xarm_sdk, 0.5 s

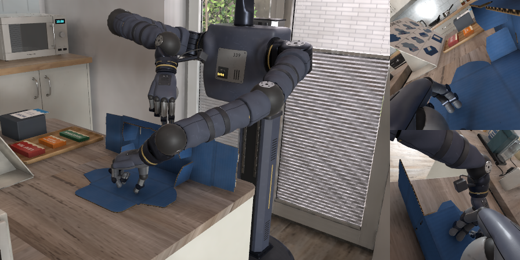R 519 76 1029, -10 -8 -99, 80 59 -12, 42, tips 15 18 124, 24 75 125, 6 75 125, -10 41 66, -21 39 59. L 682 83 893, -4 -24 -97, -24 94 -22, 33, tips 15 -23 124, 24 -70 125, 6 -71 125, -10 -41 66, -22 -40 59. Base. Camera 1328 833 1379, -73 -60 -32, -64 77 2
right.set_servo_cartesian([518.6, 75.8, 1029.3, -173.0, 0.2, 126.6])
right.set_gripper_position(370)
right.move_thumb(14.8, 18.1, 124.3)
right.move_index(23.6, 75.4, 125.4)
right.move_middle(5.9, 74.5, 124.7)
right.move_ring(-9.9, 40.5, 65.6)
right.move_little(-21.0, 38.8, 59.3)
left.set_servo_cartesian([682.5, 82.5, 892.6, -167.1, -5.6, -166.9])
left.set_gripper_position(288)
left.move_thumb(15.1, -22.9, 124.0)
left.move_index(23.7, -70.3, 125.5)
left.move_middle(6.1, -70.7, 125.3)
left.move_ring(-9.9, -40.7, 66.2)
left.move_little(-21.7, -39.5, 59.2)
base.move(0.0, 0.0, 0.0)

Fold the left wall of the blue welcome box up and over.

right.set_servo_cartesian([528.4, 67.1, 1026.3, -172.8, -0.1, 146.8])
right.set_gripper_position(372)
right.move_thumb(15.0, 18.1, 124.3)
right.move_index(23.6, 75.3, 124.7)
right.move_middle(7.0, 75.6, 125.8)
right.move_ring(-9.9, 40.6, 65.5)
right.move_little(-20.7, 38.7, 59.3)
left.set_servo_cartesian([682.8, 84.4, 885.7, -167.1, -5.7, -166.8])
left.set_gripper_position(350)
left.move_thumb(12.3, -15.9, 125.3)
left.move_index(23.7, -70.4, 125.5)
left.move_middle(6.1, -70.9, 125.4)
left.move_ring(-9.9, -40.6, 65.8)
left.move_little(-21.5, -39.5, 58.7)
